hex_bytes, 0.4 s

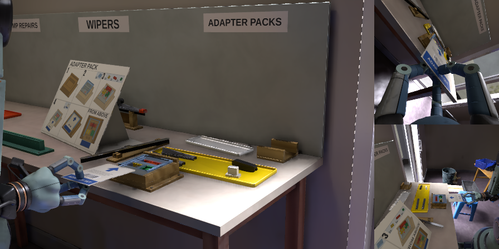R -245 354 929, 59 12 80, 74 -49 -47, 0, tips 0 -7 132, 10 5 132, -5 3 132. Base. Camera 414, -1 24 97, 100 3 0

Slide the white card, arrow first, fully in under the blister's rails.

7E37FC8628077F5806FFF800800800800800800800800800800800800
